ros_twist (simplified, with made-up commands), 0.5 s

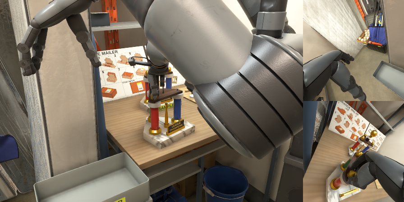R 411 40 195, 0 -1 -100, 68 -73 1, 17, tips 16 30 124, 25 65 125, 6 62 124, -14 43 57. L 291 440 408, 0 -1 -100, -64 -77 1, 96, tips 17 13 122, 29 -106 123, 6 -107 125, -18 -107 121. Base. Camera -139 667 509, 62 -69 -38, -75 -66 -3

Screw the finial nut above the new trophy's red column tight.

right_twist: {linear: {x: 0.002, y: -0.001, z: 0.001}, angular: {x: -0.01, y: 0.00, z: 0.58}}
right_gripper: {position: 0.027}
right_thumb: {thumb_x: -0.004, thumb_y: -0.023, thumb_z: 0.003}
right_index: {index_x: 0.000, index_y: 0.017, index_z: 0.002}
right_middle: {middle_x: 0.000, middle_y: 0.018, middle_z: 0.002}
right_ring: {ring_x: 0.000, ring_y: 0.000, ring_z: 0.000}
left_twist: {linear: {x: 0.000, y: 0.000, z: 0.000}, angular: {x: 0.00, y: 0.00, z: 0.00}}
left_gripper: {position: 0.096}
left_thumb: {thumb_x: 0.000, thumb_y: 0.000, thumb_z: 0.000}
left_index: {index_x: 0.000, index_y: 0.000, index_z: 0.000}
left_middle: {middle_x: 0.000, middle_y: 0.000, middle_z: 0.000}
left_ring: {ring_x: 0.000, ring_y: 0.000, ring_z: 0.000}
cmd_vel: {linear: {x: 0.000, y: 0.000}, angular: {z: 0.000}}
